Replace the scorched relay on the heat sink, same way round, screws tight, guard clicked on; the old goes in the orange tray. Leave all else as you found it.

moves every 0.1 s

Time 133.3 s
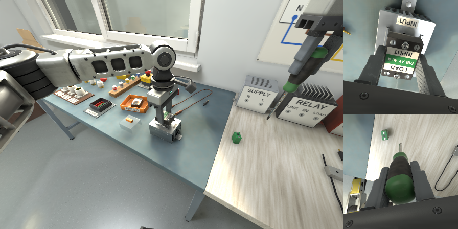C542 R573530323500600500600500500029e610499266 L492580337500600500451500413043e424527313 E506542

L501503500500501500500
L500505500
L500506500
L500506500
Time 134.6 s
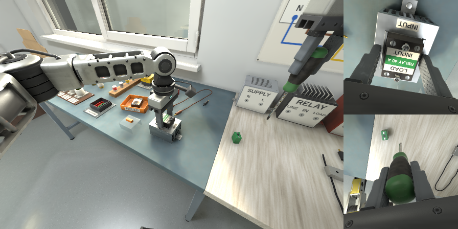C542 R573530323500600500600500500029e610499267 L492583337500600500451500413056e424529313 E506542

R487500502500499500500 L500491500
R473500505500497500500 L497484500501498497500
R458500509500496500500 L494477500501495493500
R446500511500495500500e470488525 L488475499502490487508
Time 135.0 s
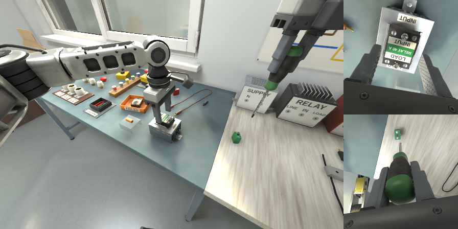C542 R559530326500600500600500505029e605497272 L490575337507600501455504411056e420527312 E506542

R440501512500494500500e464487527 L481480498502484480500e451501480
R439500512500494500500e460489527 L476484498501480475500
R439500512500495500500e457492526 L474485498500479473500
R440501512500495500500e454494524 L474485498498480472500
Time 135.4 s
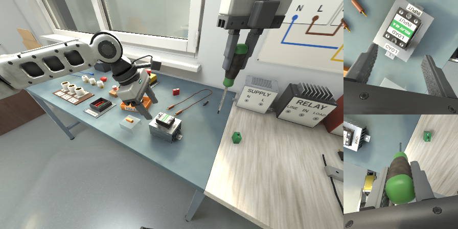C542 R533530331500600500599500513029e588493283 L480568336541591510487517402064e398530300 E506542

R440501512500494500500e451496521 L474485498496481471500
R439500512501494501500e448498518 L473485498494482470500
R439500512501494501500e444501515 L474484498493484471500
R441501512500494500500e441504512 L478486499493487476500
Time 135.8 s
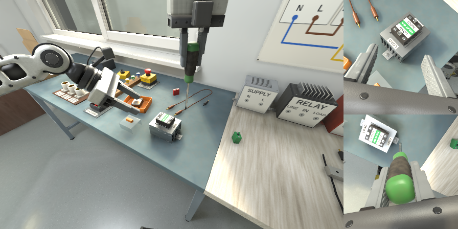C542 R507530336500600500598500522029e565491292 L469561335572567518518507402064e379534278 E506542

R442502512500495500500e437506508 L485490499495491483500
R450506510501496500500 L491495500497496490500
R463512507501496500500
R479514505
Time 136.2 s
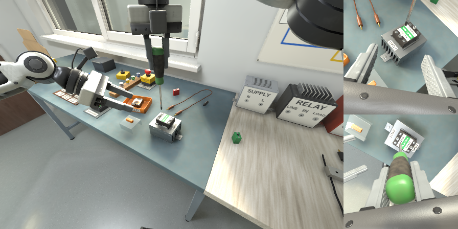C542 R488534340500600500596500528029e542496294 L466560335579559519524500403064e375535270 E506542

R492513503 L501500500
R499508501
R501503500
hold
